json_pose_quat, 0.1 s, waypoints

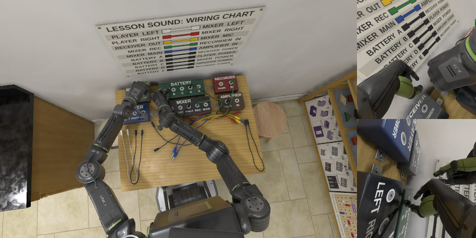R 671 -29 897, 56 -54 -62, 72 70 4, 6, tips 15 32 124, 16 62 125, 6 43 74, -10 40 66, -21 39 59. L 701 54 959, 36 -31 -88, -67 57 -48, 6, tips 15 -32 124, 15 -62 126, 6 -43 74, -10 -40 66, -22 -39 60. Base. Camera 283 -8 1965, 21 -5 -98, -26 -96 0
{"right": {"position": [0.671, -0.029, 0.897], "rotation": [0.407, 0.359, 0.827, -0.150], "gripper": 0.006, "thumb": [0.015, 0.032, 0.124], "index": [0.016, 0.062, 0.125], "middle": [0.006, 0.043, 0.074], "ring": [-0.010, 0.040, 0.066], "little": [-0.021, 0.039, 0.059]}, "left": {"position": [0.701, 0.054, 0.959], "rotation": [0.102, -0.406, 0.881, -0.223], "gripper": 0.006, "thumb": [0.015, -0.032, 0.124], "index": [0.015, -0.062, 0.126], "middle": [0.006, -0.043, 0.074], "ring": [-0.010, -0.040, 0.066], "little": [-0.022, -0.039, 0.060]}, "base": [0.000, 0.000, 0.000]}

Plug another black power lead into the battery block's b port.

{"right": {"position": [0.671, -0.030, 0.891], "rotation": [0.407, 0.358, 0.827, -0.150], "thumb": [0.015, 0.031, 0.124], "index": [0.015, 0.062, 0.125], "middle": [0.006, 0.044, 0.074]}, "left": {"position": [0.700, 0.054, 0.959], "rotation": [0.104, -0.410, 0.878, -0.222], "little": [-0.022, -0.039, 0.059]}}
